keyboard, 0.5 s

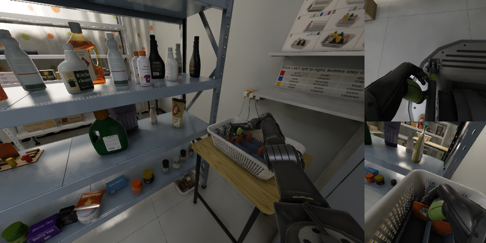R 306 464 629, -38 92 -11, -55 -13 82, 0, tips 15 40 124, 23 54 125, 7 53 124, -10 43 56, -22 42 50. L -180 967 -141, 56 82 -4, 73 -52 -44, 17, tips 15 -30 124, 23 -62 125, 6 -63 125, -10 -41 66, -21 -39 60. Base. Head -29 29. Camera 1287, 0 48 88, 100 0 0

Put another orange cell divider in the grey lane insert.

R> f11 s1 L> x1
